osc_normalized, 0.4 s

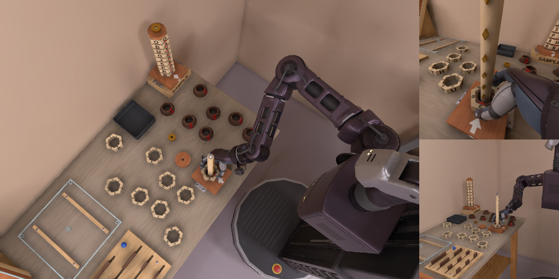R 404 96 43, -1 58 -81, 100 3 0, 54, tips 13 6 105, 20 72 105, 5 72 105, -9 36 47, -18 35 43. Base. Camera 265 278 1083, 20 -25 -95, -79 -61 0

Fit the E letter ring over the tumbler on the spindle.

[0.000, -0.001, -0.004, 0.000, -0.002, 0.007, -0.64, -0.001, -0.095, 0.002, 0.001, 0.064, 0.002, 0.002, 0.070, 0.003, 0.002, -0.003, 0.010, 0.000, 0.000, 0.000, 0.000, 0.000, 0.000]
